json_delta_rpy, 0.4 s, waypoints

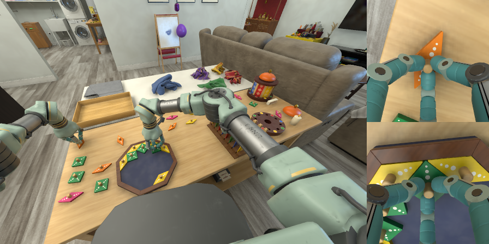R 532 45 35, -2 1 -100, -93 -36 2, 11, tips 0 -13 146, 12 7 147, -13 7 147. L 662 459 27, 16 6 -99, 89 -44 12, 7, tips 0 12 146, 11 -6 147, -10 -5 146. Base. Head -12 43. Camera 108 -15 584, 71 -15 -68, -21 -98 0

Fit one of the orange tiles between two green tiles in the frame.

{"right": {"position": {"x": 0.4, "y": -2.4, "z": 31.8}, "grip": 0.14, "thumb": {"thumb_x": 0.0, "thumb_y": -4.5, "thumb_z": 0.0}, "index": {"index_x": 3.7, "index_y": 2.3, "index_z": -0.1}, "middle": {"middle_x": -3.3, "middle_y": 2.2, "middle_z": 0.0}}, "left": {"position": {"x": 0.4, "y": -0.2, "z": 9.0}, "grip": 0.00, "thumb": {"thumb_x": 0.0, "thumb_y": -5.6, "thumb_z": -3.1}, "index": {"index_x": -8.4, "index_y": 4.5, "index_z": -4.7}, "middle": {"middle_x": 7.5, "middle_y": 4.0, "middle_z": -4.4}}, "base": {"forward": -0.1, "left": -0.1, "turn_left": 0.0}}
